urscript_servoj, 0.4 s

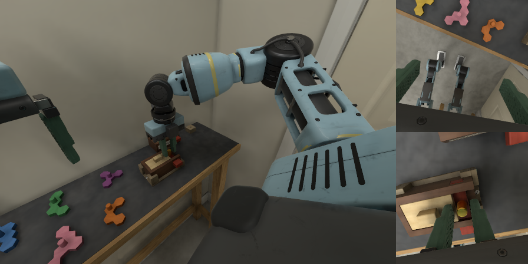R joints -16 127 46 107 111 -76 52, 494 -327 63, 0 0 -100, -17 -98 1, 24. L joints 154 6 -85 83 121 -101 81, 431 -34 250, 0 0 -100, 0 -100 0, 110. Torso joints 334. Base. Camera 190 -72 394, 49 -68 -55, -81 -59 0
servoj([-0.2779, 2.2168, 0.7994, 1.8644, 1.9357, -1.3284, 0.9015]) # right
rq_move(200) # right
servoj([2.6806, 0.1034, -1.4820, 1.4407, 2.1052, -1.7673, 1.4176]) # left
rq_move(0) # left
set_torso([0.334])
set_base([0.000, 0.000, 0.0000])

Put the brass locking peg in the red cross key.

servoj([-0.2457, 2.2185, 0.8101, 1.8548, 1.9627, -1.3646, 0.8923]) # right
